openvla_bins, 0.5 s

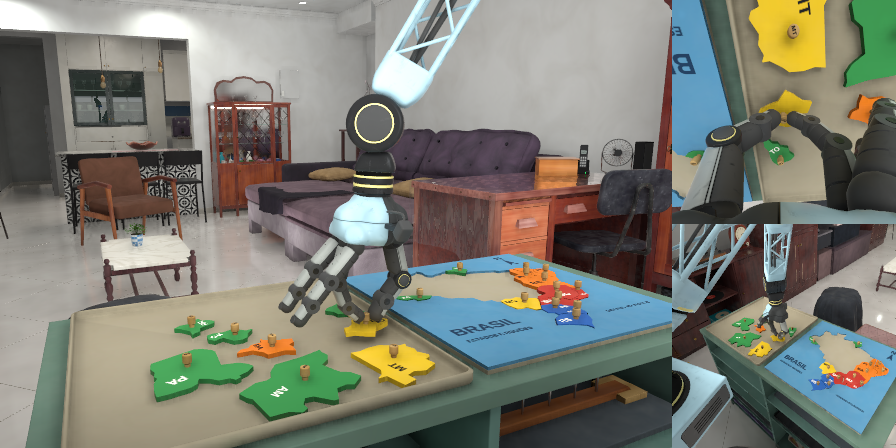R 46 129 805, -4 99 16, -93 2 -37, 6, tips 0 -16 175, 30 117 164, 0 13 177, -30 117 164. Base. Camera 326, -1 -98 -19

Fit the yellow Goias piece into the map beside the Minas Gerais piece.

144 101 133 129 177 138 0 128 128 128 128 123 131 128 128 128 128 121 133 128 128 128
